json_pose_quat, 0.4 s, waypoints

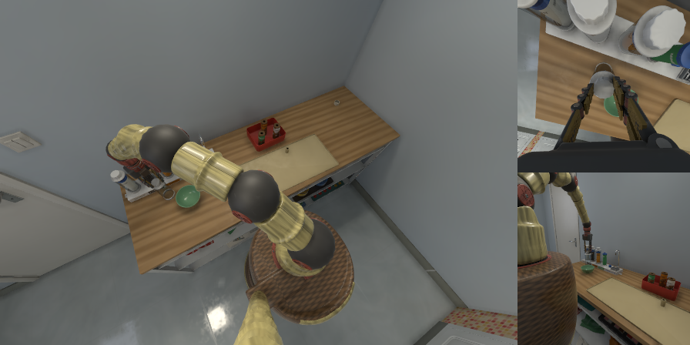R 650 420 185, 0 0 -100, 36 -93 1, 40. Base. Camera 38 167 1054, 41 -23 -88, -48 -88 1
{"arm": {"position": [0.650, 0.420, 0.185], "rotation": [0.002, 0.983, 0.185, 0.002], "gripper": 0.040}, "base": [0.000, 0.000, 0.000]}

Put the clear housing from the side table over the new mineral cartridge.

{"arm": {"position": [0.670, 0.361, 0.320], "rotation": [0.001, 0.989, 0.147, 0.004], "gripper": 0.001}}
